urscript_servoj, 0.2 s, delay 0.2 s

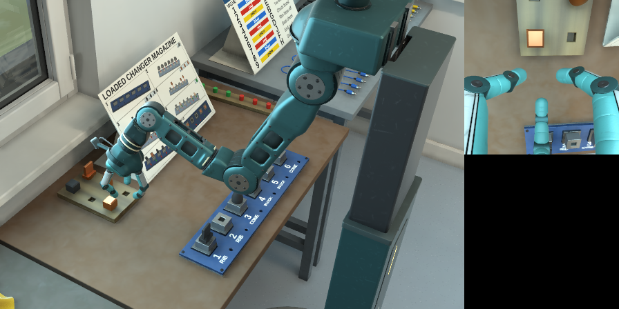R joints -9 18 101 25 -88 133, 516 106 113, 9 -7 -99, -50 -86 2, 45, tips 0 -31 153, 26 15 153, -27 15 153. Torso joints 678. Base. Camera -282 1099 1264, 34 -69 -63, -88 -48 5
servoj([-0.1613, 0.3090, 1.7655, 0.4429, -1.5313, 2.3241])
rq_move(178)
set_thumb([0.000, -0.031, 0.153])
set_index([0.026, 0.015, 0.153])
set_middle([-0.027, 0.015, 0.153])
set_torso([0.678])
set_base([0.000, 0.000, 0.0000])

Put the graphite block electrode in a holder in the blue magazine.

servoj([-0.1144, 0.5159, 1.3175, 0.5413, -1.2052, 2.1076])
set_index([0.027, 0.016, 0.153])
set_base([0.000, 0.000, -0.0004])
